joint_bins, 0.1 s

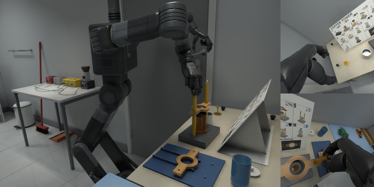R joints 101 23 -112 114 76 -103 156, 402 -136 258, 1 0 -100, 41 -91 0, 12, tips 15 33 124, 24 60 126, 6 61 126, -10 43 56, -22 42 51. L joints -30 117 37 115 96 -50 28, 450 289 417, 0 0 -100, -95 30 0, 70, tips 15 -4 124, 24 -89 126, 6 -90 126, -10 -40 66, -22 -39 59. Torso joints 374. Base. Camera 370 -1037 503, -23 94 -27, 97 23 -5

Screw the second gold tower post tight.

133 135 122 141 110 141 102 38 128 127 128 128 128 128 128 129 128 128 128 128 128 128 128 128 128 128 128 128 128 128 187 128 128 128 128 128 128 128 128 128 128 128 128 128 128 128 128 128 128 128
